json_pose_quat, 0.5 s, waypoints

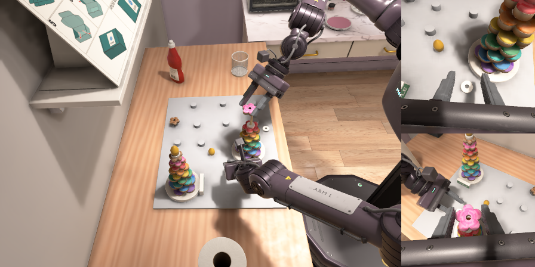R 546 -50 244, 57 42 -71, 60 -80 1, 44. L 580 31 66, 12 -70 -70, -98 -18 0, 43. Camera 626 551 856, 8 -63 -77, -100 -4 -7
{"right": {"position": [0.546, -0.050, 0.244], "rotation": [0.117, -0.877, -0.291, -0.365], "gripper": 0.044}, "left": {"position": [0.580, 0.031, 0.066], "rotation": [0.248, 0.708, -0.592, 0.294], "gripper": 0.043}}

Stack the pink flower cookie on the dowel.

{"right": {"position": [0.538, -0.049, 0.242], "rotation": [0.117, -0.877, -0.290, -0.364], "gripper": 0.041}, "left": {"rotation": [0.247, 0.709, -0.592, 0.293]}}
